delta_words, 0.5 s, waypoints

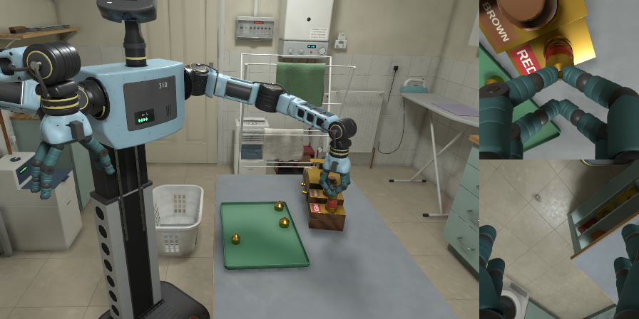R -316 314 593, 0 100 0, 60 0 80, 112, tips 19 -66 131, 19 66 131, -19 66 131, -19 -66 131. L 337 554 1000, 1 100 0, 88 -1 -48, 1, tips 19 9 129, 19 -8 128, -19 -5 128, -19 6 128. Base. Camera 707, 1 41 91, 100 -4 0

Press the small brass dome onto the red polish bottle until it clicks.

R right 0 tipaway 0 L left 1 down 12 tipaway 0 close 1t500490496i500517492m500515492r500485492 B500500500
